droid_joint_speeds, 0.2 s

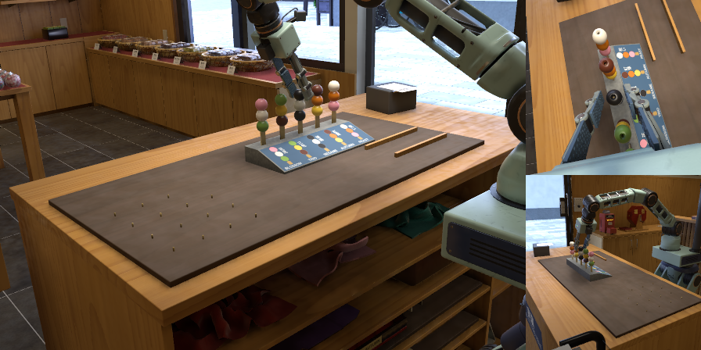R joints -15 51 -21 51 -13 79 92, 678 -67 164, 2 -48 -88, -100 -4 0, 41. Torso joints 300. Base. Camera -357 881 468, 73 -58 -35, -63 -77 -5

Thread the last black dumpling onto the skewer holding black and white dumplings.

[0.01, -0.02, 0.00, -0.08, 0.00, 0.09, -0.04, 0.70, 0.000, 0.000, 0.000, 0.00]
